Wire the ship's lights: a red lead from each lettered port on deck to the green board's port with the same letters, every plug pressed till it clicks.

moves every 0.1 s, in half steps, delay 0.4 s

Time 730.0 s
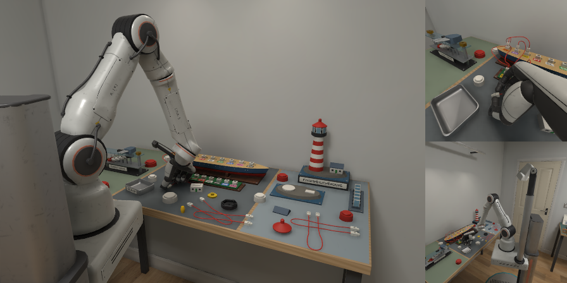C517 R445633538451587510520500598004t525548654i525586656m509560604r486557593l469556582e448486463

Rt500504499i500496499m500500497r500501497l500500499
Rt500506498i500494498m500499495r500500496l501500496
Rt500506498i501495498r500500496l501501496
Rm500500495r500500496l501501496
Rt500501500i500500501m500500495r499500496l500501497
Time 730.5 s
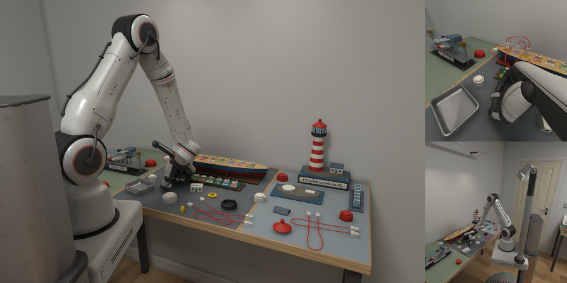C517 R445633538451587510520500598006t525548654i525587657m509562605r486557593l470556584e448486463

R500498498m500500496r499501496l500500497
R500496498i500499500m500501497l500500498
R502494498m500501500r500502499l501500500
R506494498m500501502r500501501l500500502
R508498499t500501500i500499500m500500503r500500503
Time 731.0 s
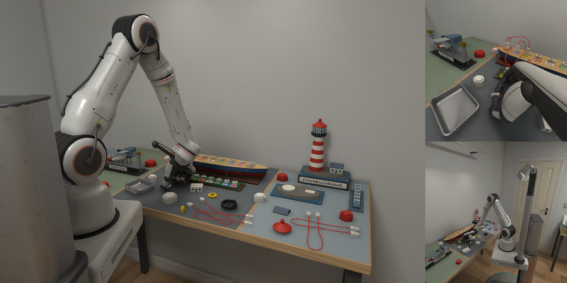C517 R445633538451587510520500598000t525551654i526583656m509561597r486557587l470557578e448486463

R506502500m500500504r500500503l501499503
R502504498r500500503
Rm500500503l501499502
R498500498r500500502l500500502
Rm500500502
